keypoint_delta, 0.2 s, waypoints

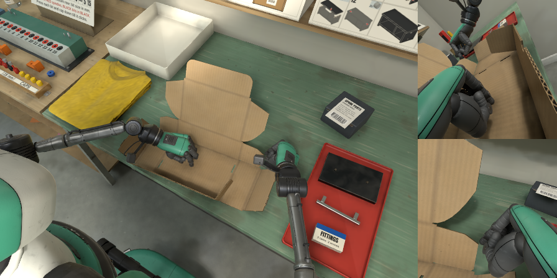R 147 794 468, -33 83 44, 53 -22 82, 0, tips 21 44 81, 18 47 124, 6 43 74, -10 40 66, -22 39 60. L -110 824 455, 35 93 -10, -90 36 23, 0, tips 21 -44 80, 17 -50 125, 6 -44 74, -10 -40 66, -23 -38 59. Base. Camera 838, -5 83 56, 100 6 0

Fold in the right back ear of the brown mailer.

R484512516501500499501500499t500501500i500501500m500500500r500500500l500500500 L501510500497501500497502500t499500500i499496501m500500500l500500500 B500500500
